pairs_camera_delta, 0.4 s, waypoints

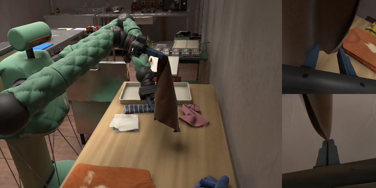R 80 -156 927, 92 39 -9, 27 -45 85, 2. L 75 65 1032, 28 77 -57, -96 17 -24, 40. Base. Camera 746, -4 -89 -46

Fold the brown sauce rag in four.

R: position x=+0 y=+0 z=+0 rotation rx=+0.0 ry=-0.1 rz=-0.1 grip=-2 | L: position x=-1 y=+3 z=+0 grip=-20
